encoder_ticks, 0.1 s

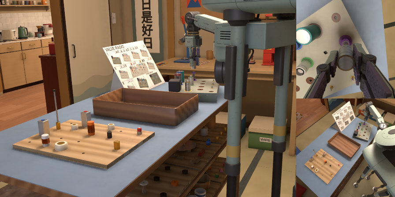R joints 63 104 -83 59 -81 103 -11, 761 -348 150, 0 0 -100, 13 -99 0, 25. Torso joints 619. Base. Camera -558 1004 439, 77 -59 -25, -62 -78 -4
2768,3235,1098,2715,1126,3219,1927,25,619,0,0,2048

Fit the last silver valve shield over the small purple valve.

2770,3231,1096,2719,1125,3215,1929,0,619,0,0,2048
